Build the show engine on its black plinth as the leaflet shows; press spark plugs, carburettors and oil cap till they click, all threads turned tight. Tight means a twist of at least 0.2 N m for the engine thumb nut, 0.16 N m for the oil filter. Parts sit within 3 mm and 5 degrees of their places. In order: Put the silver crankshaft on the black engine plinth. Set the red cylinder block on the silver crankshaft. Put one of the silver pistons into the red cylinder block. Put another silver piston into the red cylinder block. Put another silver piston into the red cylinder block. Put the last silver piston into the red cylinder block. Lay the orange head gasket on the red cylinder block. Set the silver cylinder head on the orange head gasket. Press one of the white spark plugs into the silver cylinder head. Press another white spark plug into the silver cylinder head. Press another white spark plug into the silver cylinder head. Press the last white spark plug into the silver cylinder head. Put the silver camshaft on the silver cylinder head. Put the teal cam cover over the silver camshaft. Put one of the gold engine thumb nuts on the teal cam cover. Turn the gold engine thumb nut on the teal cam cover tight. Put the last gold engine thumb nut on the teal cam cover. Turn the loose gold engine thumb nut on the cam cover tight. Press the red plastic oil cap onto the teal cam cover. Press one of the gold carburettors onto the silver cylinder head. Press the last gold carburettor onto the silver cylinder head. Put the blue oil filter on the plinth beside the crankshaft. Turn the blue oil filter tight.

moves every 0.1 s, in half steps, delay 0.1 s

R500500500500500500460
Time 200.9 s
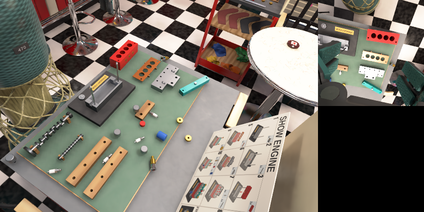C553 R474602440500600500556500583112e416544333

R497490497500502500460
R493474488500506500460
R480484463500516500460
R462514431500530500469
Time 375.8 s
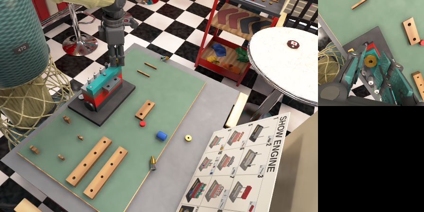C553 R474634405500600500545500411030e398533321

R500500500500386500500
R500502500500390500500
R501502502500392500500e515550470
R501500502500392500500
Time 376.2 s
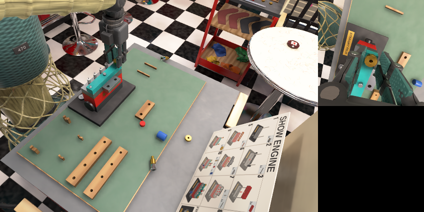C553 R474634404500600500597500474030e402546312

R499500503500390500500
R500502500499390498500
R499502498499392498500
R500502500498392501500
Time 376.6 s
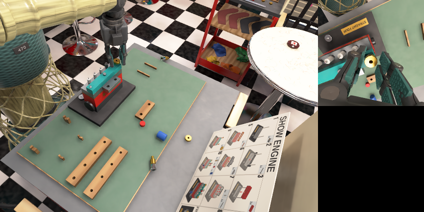C553 R474635404501600501585499553030e405557307

R501504502498396501470
R501506502500428500500
R498504501500470500500
hold
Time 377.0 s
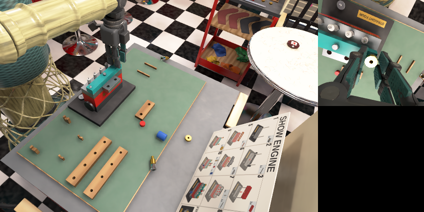C553 R474635405501600501538499593021e407564304

R500500500
hold
hold
R500500500500546500500
R500500500500590500500
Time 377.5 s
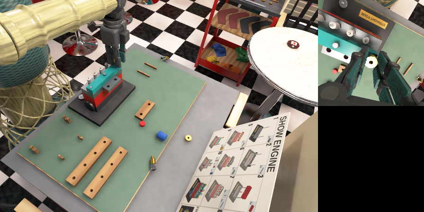C553 R474635405501600501541499591021e406562305

R500500500500606500500
R500500500500608500500
R500500500500608500500
R500500500500606500500
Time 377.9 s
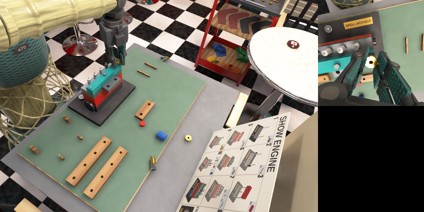C553 R474635405501600500594499535021e403552309

R500500500500608500500
R500500500500612500500
R500500500500612500500
R500500500500612500500
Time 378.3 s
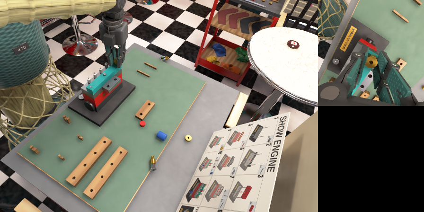C553 R474635405501600500590499455021e400540316

R501498502501612502500
R501498502501616502500
R501498502500618500500e478432561
R501498502500618500500
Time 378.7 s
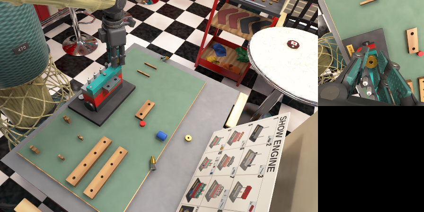C553 R474635405500600501525501403021e396527326

R501498502500618500500
R501498502500618500500e475436580
R501498502500618500500
R501498502498618501500
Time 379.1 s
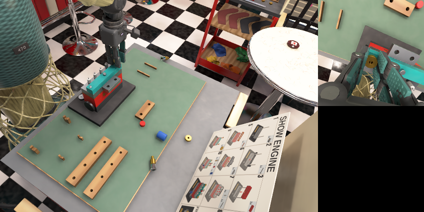C553 R474636404500600501441501420021e391514343

R501498502498616501500e478444598
R501498502500616500500
R501498502500616500500
R501498502498610501500e480464608
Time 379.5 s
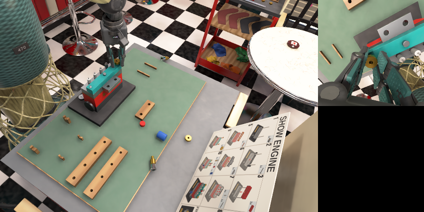C553 R474636404501600501400501494021e387504363

R501496502498604501500e485474593
R501496502501602502500e491488551
R501496502501602502500e497496519
R501496502500576500500e501500502
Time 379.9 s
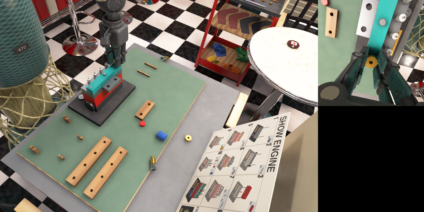C553 R474636404501600500426500567021e385501376

R501496502500534500500
hold
hold
R501496502500498500510
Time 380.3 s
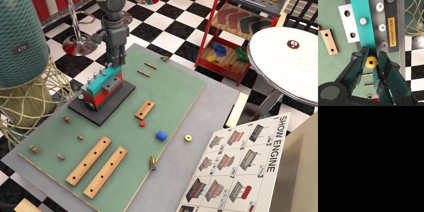C553 R474636404501600500445500584021e385501376

R501496502500498500509
hold
hold
R500502500500488500500
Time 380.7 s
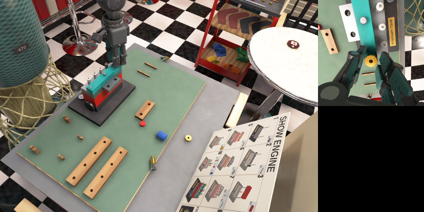C553 R474635405501600500445500583030e385500376

R500498500500448500500
R500496500500406500500
R498498496500388500500
R499500498500386500500
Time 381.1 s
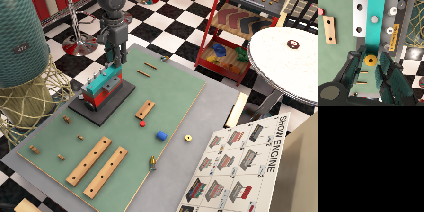C553 R474635405501600500413500549030e387505360

R501500502500386500500
R501500502500386500500e522550413
R500502500499386498500
R500500500499388498500
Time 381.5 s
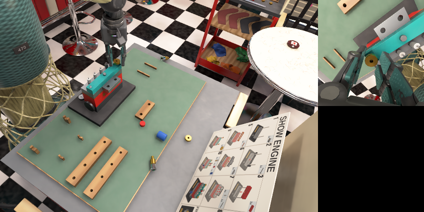C553 R474635405500600500406500465030e392516340

R500500500500388500500
R500500500500386500500
R500502500500386500500
R500500500500386500500
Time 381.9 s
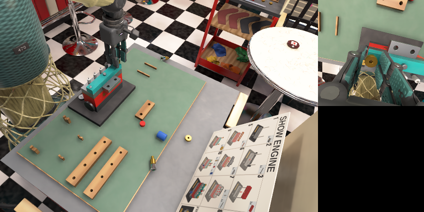C553 R474635404501600501464501407030e396530324

R500500500500386500500
R500502500500386500500
R499502503499388498500
R501500502499390498500
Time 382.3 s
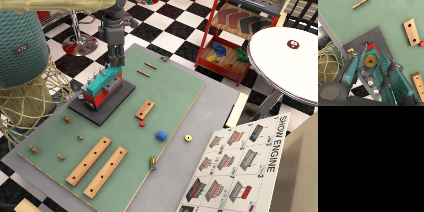C553 R474635404501600501547500412030e401543314

R501500502498392501500
R500502500498392501500
R500502500500392500500
R500500500500392500500
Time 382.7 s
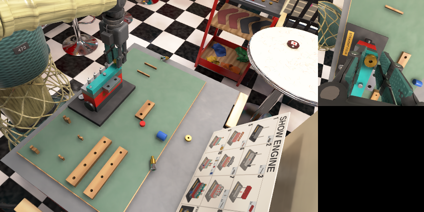C553 R474635404501600500597499474030e404555308

R498502501500392500500
R501506502500394500470
R501506502500424500500
R500502500498466501500
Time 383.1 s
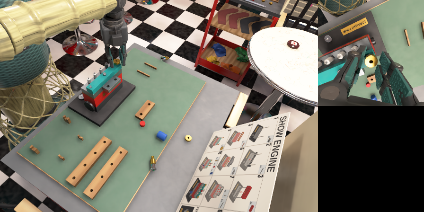C553 R474635404500600501587499549024e407564304

hold
R500500500500502500500
R500500500500534500500
R500500500500576500500
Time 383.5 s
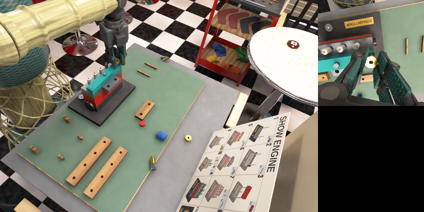C553 R474635405500600501585499553021e407563305

R500500500500602500500
R500500500500610500500
R500500500500610500500
R500500500500608500500
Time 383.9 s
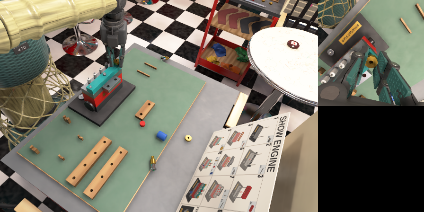C553 R474636405500600501598500481021e404553309

R500500500500608500500
R500498500500608500500
R501498502500610500500
R501498502500612500500
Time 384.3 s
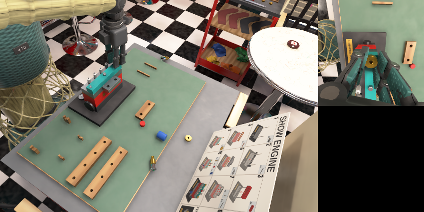C553 R474636405501600501554500416021e400541315

R501498502501614502500
R500498500501614502500
R500498500498614501500
R500498500498614501500
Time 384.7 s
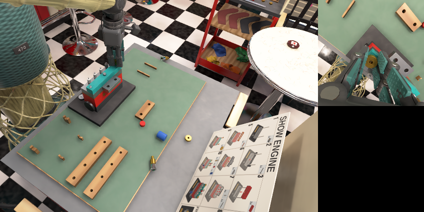C553 R474636405500600501472501404021e396528326

R501498502498614501500
R501498502498614501500
R501498502498612501500
R501498502500614500500
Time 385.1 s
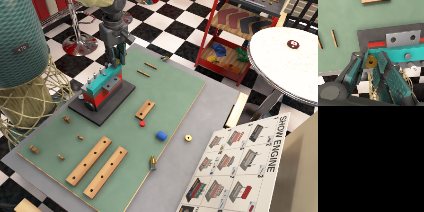C553 R474636405501600501409501458021e392516340

R501498502500614500500e478444596
R501498502499614503500
R501496502499614503500
R501496502498614501500
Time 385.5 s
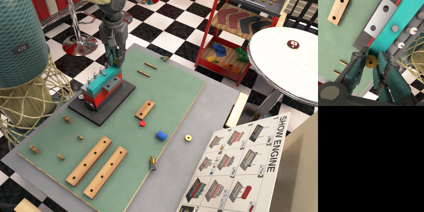C553 R474636404500600501409500542021e387505361

R501496502500596500500
R501496502500552500500
hold
hold
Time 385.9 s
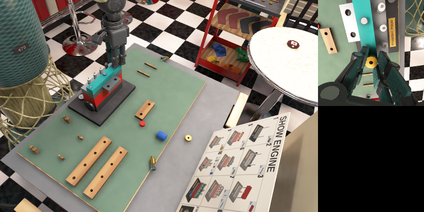C553 R474636404501600501445500583021e385502372

R501496502498498501510
R501496502498500501509
hold
R500500500500498500500
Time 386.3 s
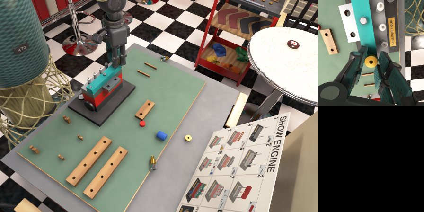C553 R474635405500600500445500584030e385501373

R499500498500496500500
R500498500500460500500
R498496501500416500500
R499498498500392500500e516532404
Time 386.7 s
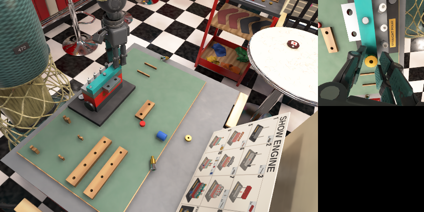C553 R474635405500600500429500570030e387504364

R501500497500386500500
R501500502499386498500
R500502500499388498500
R499502498500386500500
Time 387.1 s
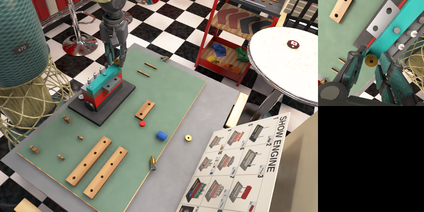C553 R474635405501600500400501493030e391513344

R500500500500386500500e523558421
R500500500500388500500
R499500503500386500500
R500502500500386500500
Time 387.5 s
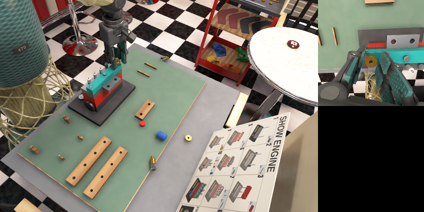C553 R474635405501600500440501420030e395526327

R502502499500386500500
R501500502500386500500
R501500502500386500500
R500502500499388498500
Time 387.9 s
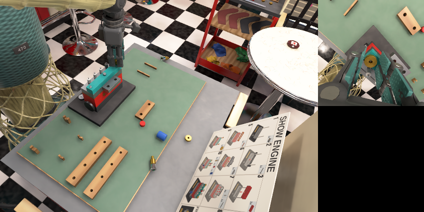C553 R474635405500600501521500402030e400540316

R500502500499390498500
R498500501498392501500
R499500503498392501500
R501500502500392500500
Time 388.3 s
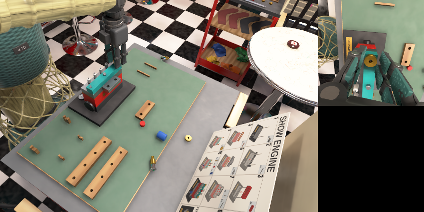C553 R474635404501600500586500450030e404552309

R500500500500392500500
R499502498500392500500
R500506500500390500500
R501506502500412500470
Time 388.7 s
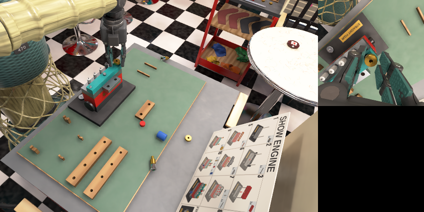C553 R474635404501600501596499528030e406563305

R501504502498454501500
hold
R500500500
R500500500500522500500
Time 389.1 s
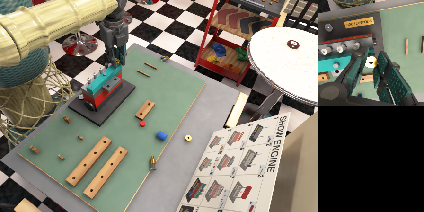C553 R474636405500600500583500556021e407565304

R500500500500564500500
R500500500500596500500
R500500500500608500500
R500500500500608500500
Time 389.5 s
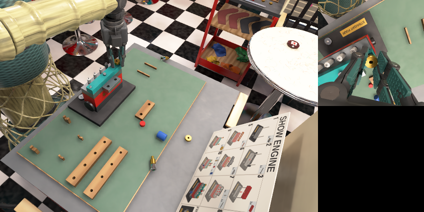C553 R474636405500600500600500509021e405557307

R500500500500608500500
R500500500500608500500
R500500500500608500500
R500498500500610500500
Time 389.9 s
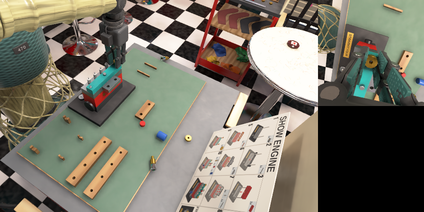C553 R474636405500600501575500434021e402546312

R500498500500612500500
R502498499500612500500
R502498499500614500500
R502498499500614500500
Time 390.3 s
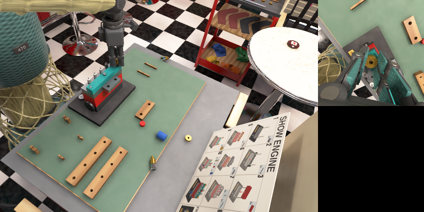C553 R474636405501600501501501400021e398534321

R502498499498612501500
R500498500499614503500
R500498500500614500500
R500498500500614500500
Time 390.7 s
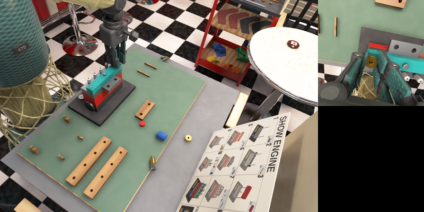C553 R474636405500600501425501433021e394521333

R500498500498614501500
R501498502498614501500
R501498502498612501500
R501498502498612501500
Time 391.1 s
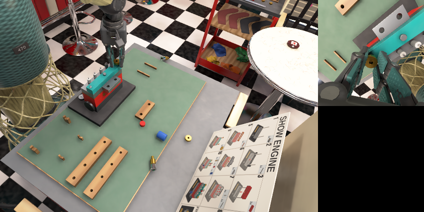C553 R474636404501600501401501513021e389509351

R501496502499612503500
R501496502501606502500
R500496500500566500500
hold
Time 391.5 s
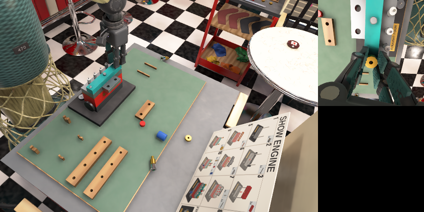C553 R474636404501600501439500579021e386502368

hold
hold
R501496502498500501510
R501496502498500501509
